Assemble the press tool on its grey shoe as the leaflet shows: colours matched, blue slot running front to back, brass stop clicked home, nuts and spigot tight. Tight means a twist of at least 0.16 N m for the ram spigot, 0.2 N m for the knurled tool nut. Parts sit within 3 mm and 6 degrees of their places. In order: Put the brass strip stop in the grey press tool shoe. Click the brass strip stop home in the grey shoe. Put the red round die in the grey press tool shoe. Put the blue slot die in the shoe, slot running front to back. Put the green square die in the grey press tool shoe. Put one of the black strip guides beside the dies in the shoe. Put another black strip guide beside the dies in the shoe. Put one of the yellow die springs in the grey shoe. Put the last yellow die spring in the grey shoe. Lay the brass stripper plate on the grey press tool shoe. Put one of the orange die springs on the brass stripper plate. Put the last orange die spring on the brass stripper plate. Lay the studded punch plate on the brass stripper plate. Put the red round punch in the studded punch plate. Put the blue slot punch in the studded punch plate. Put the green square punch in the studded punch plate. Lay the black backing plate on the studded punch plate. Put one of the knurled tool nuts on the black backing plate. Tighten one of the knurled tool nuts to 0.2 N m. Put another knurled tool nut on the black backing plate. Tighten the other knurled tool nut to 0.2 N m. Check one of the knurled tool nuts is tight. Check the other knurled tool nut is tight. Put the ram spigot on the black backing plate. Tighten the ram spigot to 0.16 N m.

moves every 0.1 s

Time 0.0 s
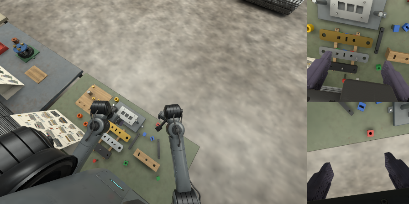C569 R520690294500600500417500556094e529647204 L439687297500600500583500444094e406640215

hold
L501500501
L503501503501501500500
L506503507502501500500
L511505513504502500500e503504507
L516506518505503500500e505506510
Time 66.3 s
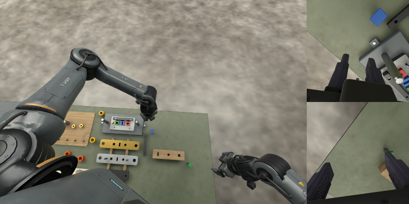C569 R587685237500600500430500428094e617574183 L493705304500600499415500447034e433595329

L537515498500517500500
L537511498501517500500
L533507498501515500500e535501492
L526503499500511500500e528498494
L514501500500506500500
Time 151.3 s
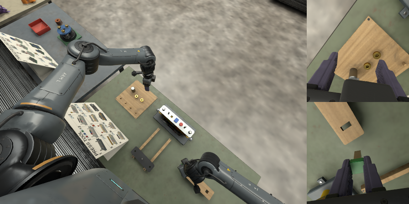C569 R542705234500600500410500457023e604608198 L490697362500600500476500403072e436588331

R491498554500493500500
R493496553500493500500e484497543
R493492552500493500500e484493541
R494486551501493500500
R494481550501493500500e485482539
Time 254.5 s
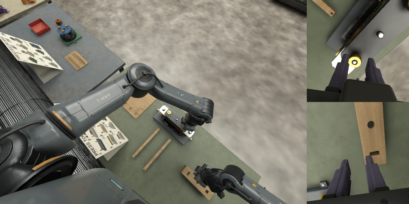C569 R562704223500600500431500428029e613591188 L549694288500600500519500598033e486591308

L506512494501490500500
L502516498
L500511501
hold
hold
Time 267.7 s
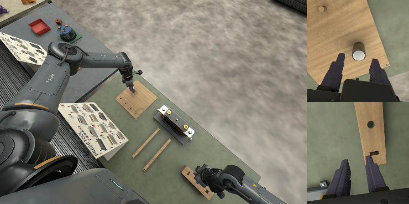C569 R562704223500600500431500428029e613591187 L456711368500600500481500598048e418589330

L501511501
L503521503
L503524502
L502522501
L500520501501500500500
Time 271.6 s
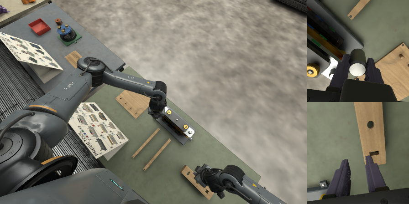C569 R562705223500600500431500428029e613591188 L504696305500600500401500512031e437602326

L534475483500481500500e543473505
L538480485499481500500e547471501
L542485489499481500500e546479494
L544489494500481500500e544490488
L544492496500482500500e541490486
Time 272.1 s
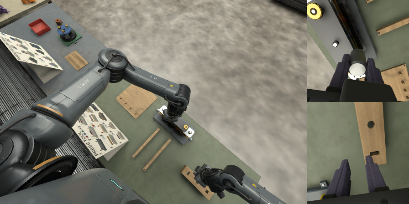C569 R562705223500600500431500428029e613591188 L526688299499600500403499477031e461591324

L539494499500485499500e536491486
L531496502501484499500
L516498502500471500500
L504499501500457500500e503502498
L499499501500450500500e500498501
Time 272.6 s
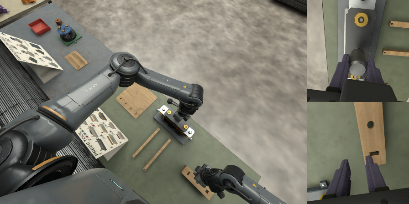C569 R562705223500600500431500428029e613591188 L537687299500600500431500428031e473590319

L500499500500452500500e501499500
L501499500500470500500
hold
hold
L499499500500500500500
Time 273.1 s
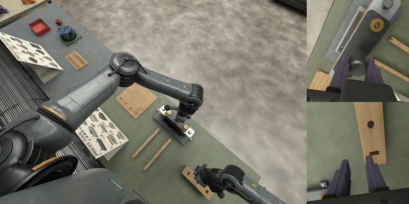C569 R562705223500600500431500428029e613591188 L537687299500600500461500408031e472590319

hold
L500500500
L500506500
L500511500
L500511499
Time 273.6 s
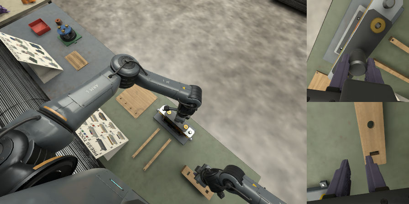C569 R562705223500600500431500428029e613591188 L537689299500600500461500408031e472592318

L501507500
L501503500
hold
hold
hold
L500500500500521499500e503491502
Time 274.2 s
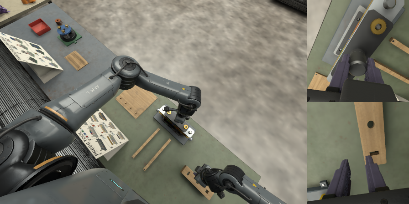C569 R562705223500600500431500428029e613591188 L537691299500600500457500410031e473593317

L500500500500543500500
L500500500500551500500
L500500500500551500500
L501500500500551500500
L501500500500551500500e510483498
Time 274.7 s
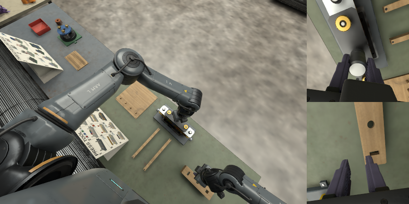C569 R562705223500600500431500428029e613591187 L537691299500600500404500474031e476585318

L501500500500551500500
L501500500500551500500
L501500500500552500500
L501500499500552500500e512482494
L501500499500551500500
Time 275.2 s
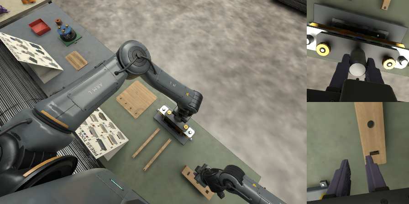C569 R562705223500600500431500428029e613591187 L537692299500600500431500572031e482576316

L500500499500551500500e507490496
L500500499500551500500e504497498
L501500499500551500500e502501499
L501500499500551500500e502500499
L500500499500551500500e501502500
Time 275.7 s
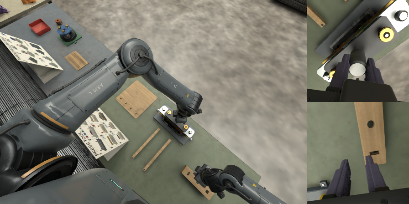C569 R562705223500600500431500428029e613591187 L537692299500600500521500598031e483573315

L500500499501551500500e502499499
L500500499501551500500e504498498
L501500500500552501500e501501499
L501500500500552501500e500504500
L500500499500551500500
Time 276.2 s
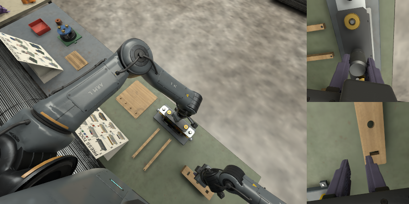C569 R562705223500600500431500428029e613591187 L537692299500600500593500537031e483573315

L500500499500547500500
L500500500500530500500
hold
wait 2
L500501500500500500510
L500501500500500500507
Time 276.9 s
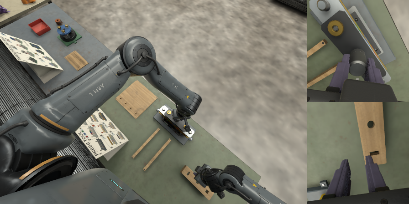C569 R562704223500600500431500428029e613591187 L537692299501600500600499502031e485570314

hold
hold
L500500500
hold
L500500500500488500500
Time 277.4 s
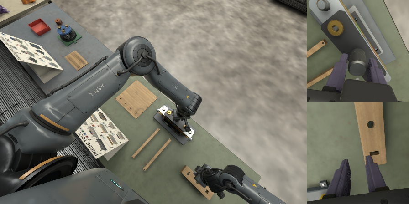C569 R562704223500600500431500428029e613591187 L537692299501600500600499504038e485570314

L500500500500468500500
L500500500500454500500
L500500500500449500500
L500500500500449500500
L500500500500449500500
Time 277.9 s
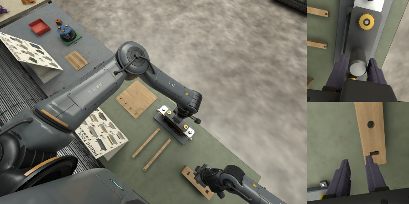C569 R562704223500600500431500428029e613591187 L537692299500600501560499580038e480577317

L500500500500449500500
L500501500500449500500
L500501500500449500500
L500500500500449500500
L500500500500449500500
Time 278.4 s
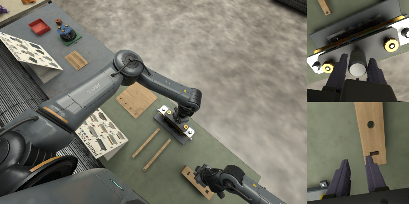C569 R562704223500600500431500428029e613591187 L537692299500600500468500595038e476587318

L500500500500449500500
L500500500500450500500
L500500500500450500500
L500500500500449500500
L500500500500449500500e499504499
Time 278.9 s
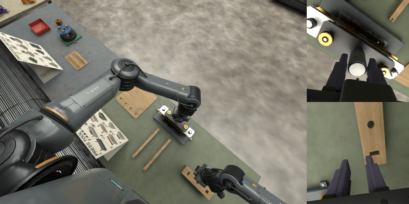C569 R562704223500600500431500428029e613591187 L537692299500600500404500527038e472595317

L500500500500449500500
L501500500500449500500e501502499
L500501500500449500500e499501500
L501499500500449500500e501499500
L499500500500449501500e501501499
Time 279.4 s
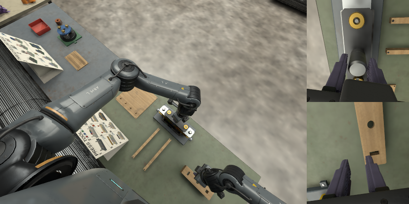C569 R562705223500600500431500428029e613591187 L537692299500600500423500436038e471596317

L500500500500449500500e501499500
L500500499500449500500e499501500
L500500500500449500500e500500500
L500500500500449500500e500499500
L501499500500449500500e500499500
